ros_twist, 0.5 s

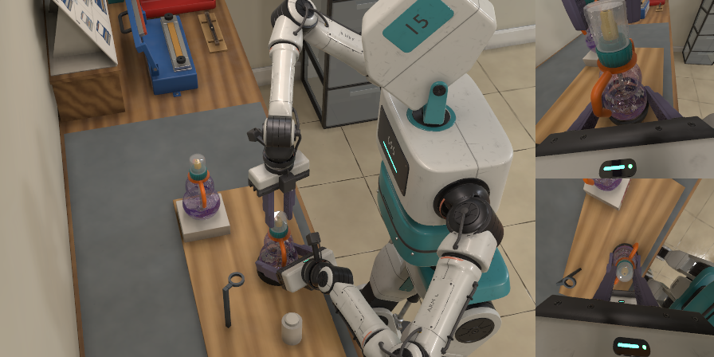R 392 -15 202, 0 -1 -100, -94 -35 0, 38. L 394 -20 55, 34 -78 -53, -92 -40 0, 90. Camera 621 1199 1533, -12 -71 -70, -98 18 -1

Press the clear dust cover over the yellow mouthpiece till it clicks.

right_twist: {linear: {x: -0.001, y: -0.001, z: -0.004}, angular: {x: 0.00, y: 0.01, z: 0.00}}
right_gripper: {position: 0.056}
left_twist: {linear: {x: 0.000, y: -0.001, z: -0.004}, angular: {x: 0.00, y: 0.00, z: 0.00}}
left_gripper: {position: 0.120}
